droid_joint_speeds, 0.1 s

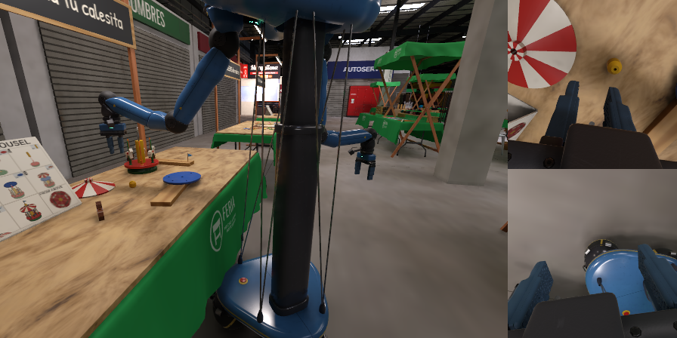R joints 96 -1 95 0 -94 4, 42 -562 771, 0 0 -100, -98 18 0, 94. L joints 56 30 82 0 -112 -64, 374 648 940, 0 0 -100, -15 -99 0, 30. Torso joints 708. Base. Camera -838 506 1168, 87 -39 -28, -41 -91 1

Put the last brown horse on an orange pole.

[0.00, 0.00, 0.00, 0.00, 0.00, 0.00, 0.00, 0.46, -0.16, 0.13, 0.03, 0.03, -0.06, 0.69, 0.000, 0.000, 0.000, 0.00]
